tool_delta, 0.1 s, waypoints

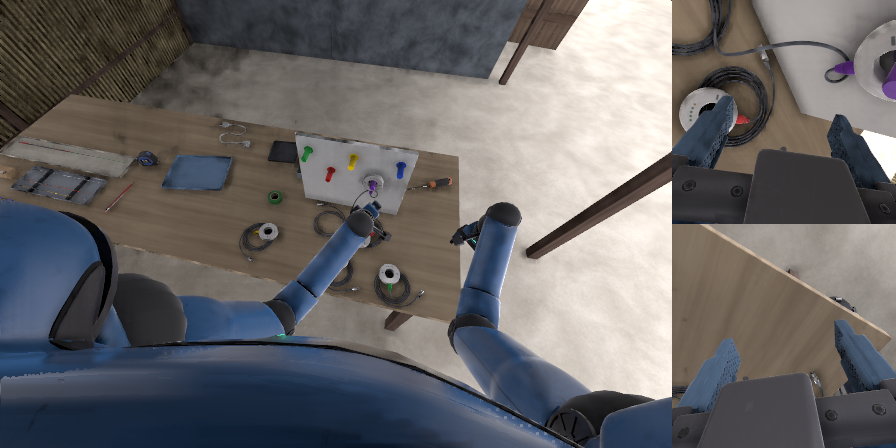R 430 776 354, 0 100 0, 45 0 -89, 94. L 108 757 493, 20 74 64, 68 -58 45, 94. Base. Camera 902, 0 86 51, 100 0 0

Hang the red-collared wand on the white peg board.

R500500500 L488481510522486444500 B500500500
